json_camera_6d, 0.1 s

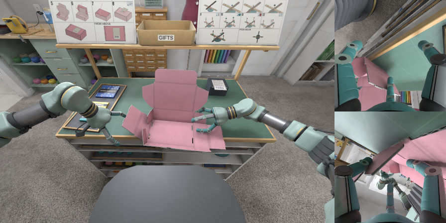R 149 50 639, -91 26 33, -4 73 -68, 85, tips 0 -53 147, 40 26 147, -45 26 146. L -241 87 583, 29 57 77, -94 3 34, 133, tips 0 75 146, 65 -37 147, -65 -37 147. Base. Head 0 46. Camera 545, 0 -69 -72
{"right": {"position": [0.149, 0.050, 0.639], "rotation": [0.418, 0.633, 0.652, -0.036, 0.728, -0.684], "gripper": 0.085, "thumb": [0.000, -0.053, 0.147], "index": [0.040, 0.026, 0.147], "middle": [-0.045, 0.026, 0.146]}, "left": {"position": [-0.241, 0.087, 0.583], "rotation": [-0.173, 0.823, -0.542, -0.941, 0.025, 0.338], "gripper": 0.133, "thumb": [0.000, 0.075, 0.146], "index": [0.065, -0.037, 0.147], "middle": [-0.065, -0.037, 0.147]}, "base": [0.000, 0.000, 0.000], "head": [0.001, 0.803]}

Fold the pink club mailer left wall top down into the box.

{"right": {"position": [0.148, 0.065, 0.652], "rotation": [0.399, 0.615, 0.680, -0.038, 0.752, -0.658], "gripper": 0.115, "thumb": [0.000, -0.049, 0.147], "index": [0.096, 0.025, 0.131], "middle": [-0.045, 0.026, 0.146]}, "left": {"position": [-0.184, 0.090, 0.574], "rotation": [-0.087, 0.875, -0.477, -0.951, 0.070, 0.301], "gripper": 0.133, "thumb": [0.000, 0.075, 0.146], "index": [0.064, -0.037, 0.147], "middle": [-0.065, -0.037, 0.147]}, "base": [0.000, 0.000, 0.000], "head": [0.002, 0.803]}
